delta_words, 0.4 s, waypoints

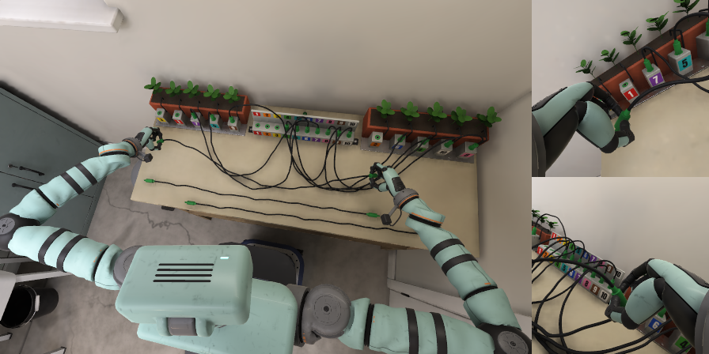R 239 814 233, -45 80 39, -2 -44 90, 3, tips 17 28 90, 15 48 91, 6 38 52. L -468 845 390, 23 97 11, 0 11 -99, 3, tips 15 -27 91, 15 -49 92, 5 -37 53. Base. Camera 940, -10 96 28, 99 10 0

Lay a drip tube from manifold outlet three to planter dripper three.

R left 123 up 26 away 61 tipaway 2 cw 1 tipleft 28 close 3t500512494i503488493m500500500 L left 22 up 22 away 49 tipaway 3 ccw 9 tipright 20 close 3t501486493i503514492m500500500 B500500500
